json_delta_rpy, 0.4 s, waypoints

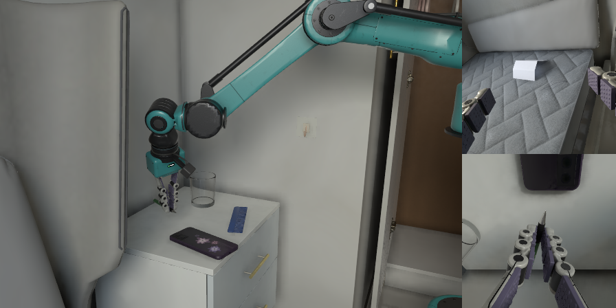R 186 -881 73, -28 -15 -95, 85 -49 -18, 8. L 492 -123 396, 53 -79 -29, -84 -52 -14, 116. Camera 1027 -312 468, -88 -41 -25, -43 90 1

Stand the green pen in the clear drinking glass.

{"right": {"position": {"x": -59.4, "y": -1.1, "z": 61.8}, "rotation": {"roll": 20.5, "pitch": 6.0, "yaw": 30.7}, "grip": 0.05}, "left": {"position": {"x": 0.1, "y": 0.2, "z": -0.1}, "rotation": {"roll": -0.1, "pitch": 0.0, "yaw": 0.0}}}
